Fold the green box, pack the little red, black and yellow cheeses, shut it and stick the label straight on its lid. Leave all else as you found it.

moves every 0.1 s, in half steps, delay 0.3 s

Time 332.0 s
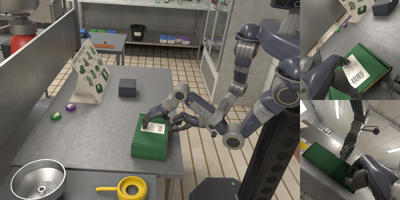C532 R541699503415550484451413490007t515531625i516561625m506544575r490540566l479540559e641673575 L520686490510600499596490474096t515512623i521394624m503392625r487393622l472395602e603672459

L538506495m501505501
L540506496
L540506496m501506501
L538506495
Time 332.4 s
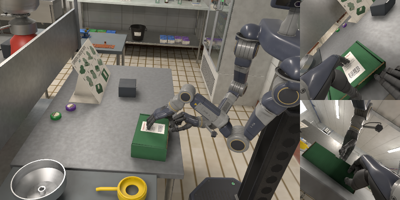C532 R541699503415550484451413490007t515531625i516561625m506544575r490540566l479540559e641673575 L526687489509600499596491474096t515512623i521394624m503390625r487393622l472395602e607674457

L538506495m500506501
L540506496m500506501
L540506496
L536506496m500506502
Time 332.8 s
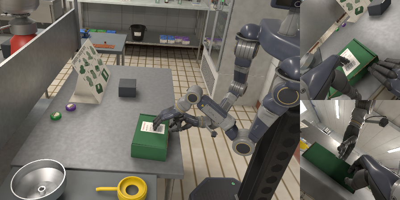C532 R541699503415550484451413490007t515531625i516561625m506544575r490540566l479540559e641673575 L535687488509600499596491474096t515512623i521394624m505392625r487393622l472395602e615676454

L523506497
hold
L506506499
hold
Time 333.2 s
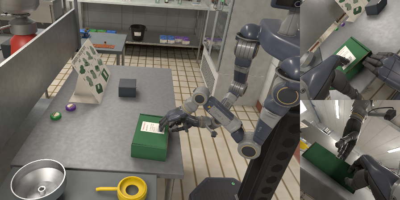C532 R541699503415550484451413490007t515531625i516561625m506544575r490540566l479540559e641673575 L542687487509600499596492474096t515512623i521394624m504393625r487393622l472395602e619677451

Rt500496500i499505501
Rt500488500i499513501 L504508500
Rt500480500i499522500 L498510501
Rt500475500i500534499 L483510502
R501498502t500473499i501544496 L468510503
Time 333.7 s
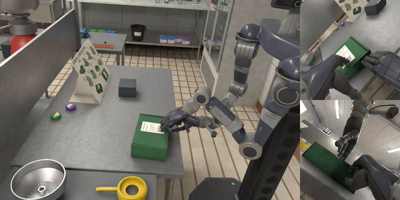C532 R541699503415550484451413490009t515529625i516562625m506544575r490540566l479540560e641673575 L542687487508600499596492474096t515512623i521394624m504394625r487393622l472395602e619677451

R517496503t500475498i502542492 L460508504
R537494506t500480498i501522495 L457508504m500497501
R543488519t500480496i499500500 L455508504m499491501
R540480531t501480494i499491504e519474547 L455506504m499487500
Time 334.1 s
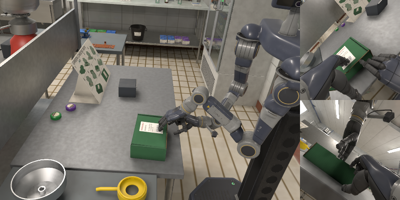C532 R541699504415549484451413490047t515507625i515593625m506544575r490540566l479540559e641673575 L538687488508600499596492474096t515512623i521394624m505401626r487393622l472395602e616677453

R532468542t500488496i499492504e521468550 L455506504m499484499
R524458548t500501500e525464550 L455508504m499483499
R521456550 L457508504m500484498
R519460547t500505502 L461508502m500486498
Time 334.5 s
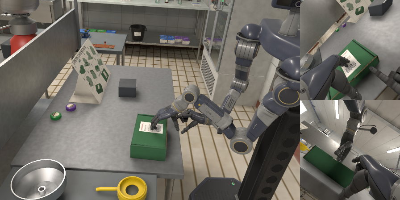C532 R551694509415550484451413490077t516484621i516606623m506544575r490540566l479540559e646667585 L527687489509600499596491474096t515512623i521394624m504403626r487393622l472395602e607673457

R512476528 L476508501m500488498
hold
L499508498m500495499
Lm500497500
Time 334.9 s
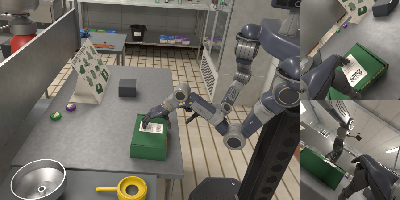C532 R555686519415550484451413490073t515487623i515606623m506544575r490540566l479540559e651659594 L518686491509600499596491474096t515512623i521394624m504391625r487393622l472395602e601671459

Lm500499500
Lm500501501
L501504497m500502501
L503484496m500503501
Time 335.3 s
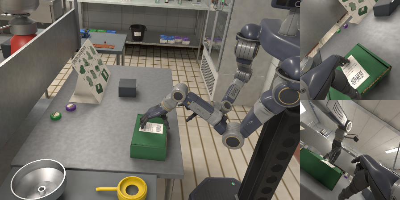C532 R555685519415550484451413490072t515488623i515606623m506544575r490540566l479540559e651659593 L518687491509600499596492474096t515512623i521394624m504387624r487393622l472395602e601671459

L505460493m499504501
L507448470504500503500m500504501
R504498500 L511452441505502506500m500503500
L513460419506504508500
L512466407507506510500
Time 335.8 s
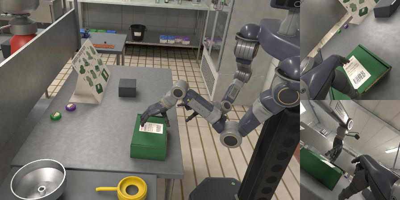C532 R555685519415550484451413490072t515488623i515606623m506544575r490540566l479540559e651660593 L518681489510600499596491474096t515512623i521394624m504391625r487393622l472395602e599670460

L510470403510506511500m500501500
L511470405510504511500
L512470404508504512500
L512470409507504510500
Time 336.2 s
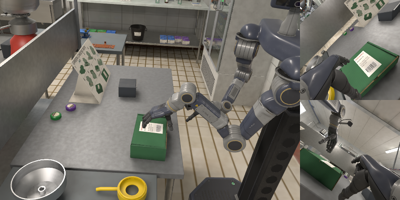C532 R555685519415550484451413490072t515488623i515606623m506544575r490540566l479540559e651659594 L520672469501600506595501470096t515512623i521394624m504393625r487393622l472395602e601672453

L509482442505502506500
L503494479
hold
hold
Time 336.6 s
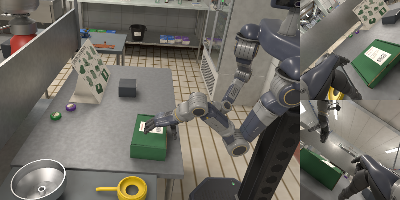C532 R555685519415550484451413490072t515488623i515606623m506544575r490540566l479540559e651659594 L522666452494599511594509468096t515512623i521394624m504394625r487393622l472395602e601672449

hold
hold
hold
L504500503
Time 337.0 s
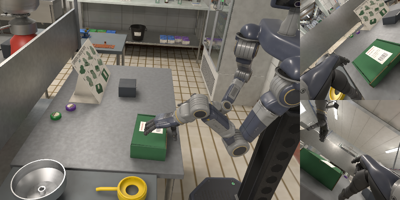C532 R555685519415550484451413490072t515488623i515606623m506544575r490540566l479540560e651659594 L522666451494599511594509468096t515512623i521394624m504394625r487393622l472395602e600672449

hold
hold
hold
hold
hold
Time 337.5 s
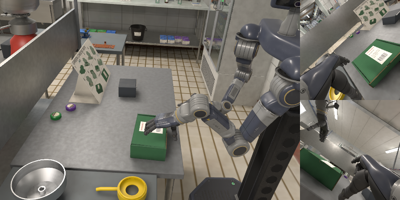C532 R555685519415550484451413490072t515488623i515606623m506544575r490540566l479540559e651659594 L522666451494599511594509468096t515512623i521394624m504394625r487393622l472395602e601672449

hold
hold
hold
hold
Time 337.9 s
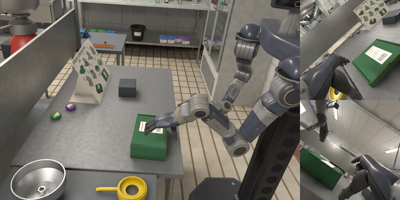C532 R555685519415550484451413490072t515488623i515606623m506544575r490540566l479540559e651659594 L522666451494599511594509468096t515512623i521394624m504394625r487393622l472395602e601672449

hold
hold
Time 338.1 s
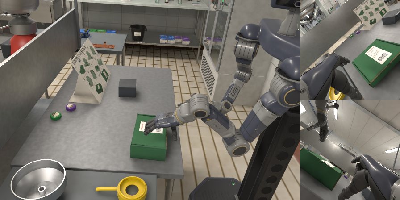C532 R555685519415550484451413490072t515488623i515606623m506544575r490540566l479540559e651659594 L522666451494599511594509468096t515512623i521394624m504394625r487393622l472395602e601672449

hold
hold
hold
hold
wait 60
done
